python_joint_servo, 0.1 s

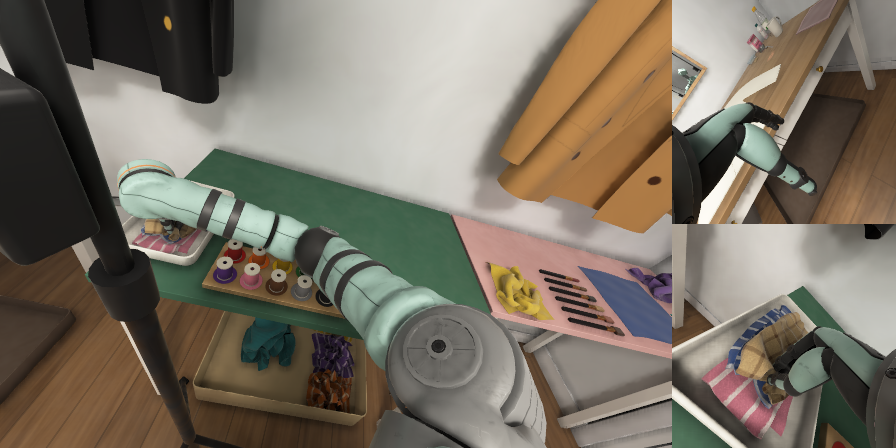R joints 65 43 -32 85 63 -122 129, 673 -283 28, 7 5 -100, 59 -81 0, 0, tips 13 25 104, 18 37 103, 4 36 103. L joints 90 63 -55 95 88 -98 90, 666 221 168, 0 0 -100, -99 -16 0, 81, tips 13 10 103, 18 -89 104, 3 -89 105. Torso joints 110. Base. Head -55 30. Camera 214 -74 496, 31 -71 -63, -78 -57 26
right.servo_j([1.129, 0.749, -0.562, 1.480, 1.092, -2.131, 2.250])
right.gripper.move(0.000)
right.move_thumb(0.013, 0.025, 0.104)
right.move_index(0.018, 0.037, 0.103)
right.move_middle(0.004, 0.036, 0.103)
left.servo_j([1.579, 1.106, -0.965, 1.661, 1.533, -1.704, 1.578])
left.gripper.move(0.081)
left.move_thumb(0.013, 0.010, 0.103)
left.move_index(0.018, -0.089, 0.104)
left.move_middle(0.003, -0.089, 0.105)
torso.move(0.110)
base.move(0.000, 0.000, 0.000)
head.move(-0.961, 0.522)

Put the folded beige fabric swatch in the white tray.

right.servo_j([1.126, 0.747, -0.562, 1.486, 1.093, -2.136, 2.256])
right.gripper.move(0.028)
right.move_thumb(0.012, 0.016, 0.105)
right.move_index(0.019, 0.061, 0.106)
right.move_middle(0.003, 0.062, 0.106)
